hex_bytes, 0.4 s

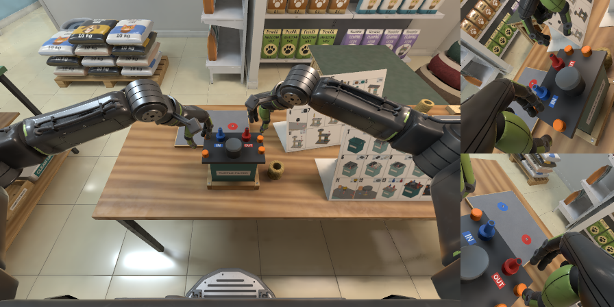R 89 434 455, -1 100 0, -40 0 92, 35, tips 15 22 124, 24 72 125, 7 72 125, -10 40 66, -22 39 60. L -90 434 389, 0 100 -1, -57 -1 -82, 35, tips 15 -22 124, 24 -72 125, 6 -72 125, -10 -40 66, -22 -39 60. Base. Head 0 52. Camera 680, 0 79 61, 100 0 0

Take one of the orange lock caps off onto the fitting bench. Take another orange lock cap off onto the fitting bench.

79A7F084080280081DA148008008008008008008008008008008008008008008008047E6880800800800A22800800800800800800800800800800800800800800800800800800800800
